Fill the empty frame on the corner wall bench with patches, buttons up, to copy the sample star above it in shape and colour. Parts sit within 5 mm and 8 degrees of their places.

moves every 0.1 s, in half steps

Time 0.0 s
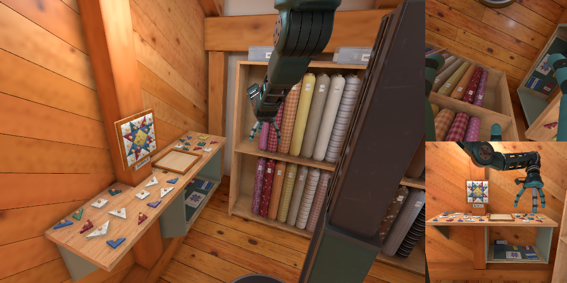C525 R569607492500600500413500550147t500416653i573542653m427542653e552550435

hold
R507502493500496500500t500506500i495497500m505497500
R518506484501490499500t500512500i490494500m510494500
R534510470503484500500t500511500i490494500m510494500
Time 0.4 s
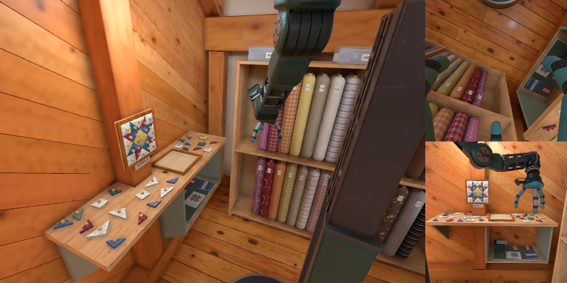C525 R572607490500600501411500546134t500425653i565538653m435538653e552552433

R550512453504476499500t500509500i491495500m509495500
R558506436504472499500t500506500i491495500m509495500
R557496420501470499500t500505500i491495500m509495500
R552486411500472500500t500505500i491495500m509495500
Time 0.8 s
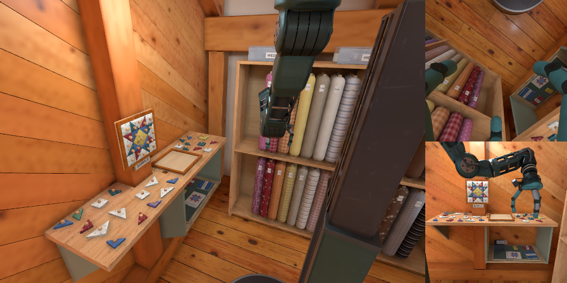C525 R583608476500600503404499527112t500433653i555532653m445532653e556563418

R545478406500476500500t500507500i497498500m503498500
R540470406499478499500t500508500i497498500m503498500
R537468406499480499500t500499500i496498500m504498500
R535466407497480500500t500508500i482490498m518490498
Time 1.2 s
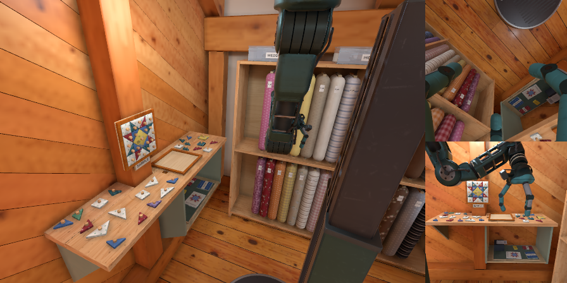C525 R592602457500600503401499511101t500438653i550529653m450529653e557571401

R534464406497480500500t500501500i499500500m501500500
R533464407497480500500t500505500i497499500m503499500
R533466407497480500500t500500499i508505500m492505500
R531464406497482500500
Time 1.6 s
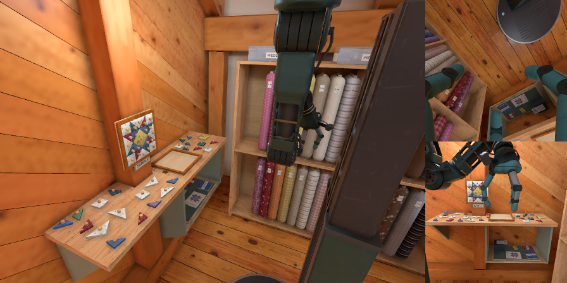C525 R599594437499600502400499497093t500443653i547527653m453527653e557575389

R531464406497482500500
R528468414497482500500
R524472425497484500500
R518480444499488499500
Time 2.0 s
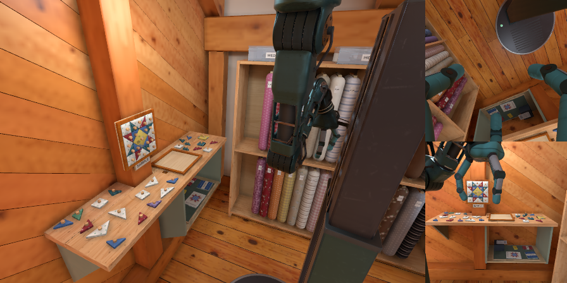C525 R604587420499600501401499485097t500443652i550529652m450529652e556576381

R512486462499492499500
R507492481
hold
R500500500
